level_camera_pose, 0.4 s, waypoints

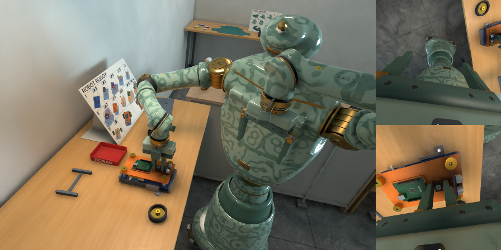R -55 645 630, 0 100 0, 97 0 -22, 23. L 223 378 464, 0 100 0, -70 0 71, 110. Base. Camera 728, 5 57 82, 100 -9 0
R486661407500600500597500478023 L556594366500600500430500571110 B500500500

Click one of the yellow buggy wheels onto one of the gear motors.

R488653403497600495595501470023
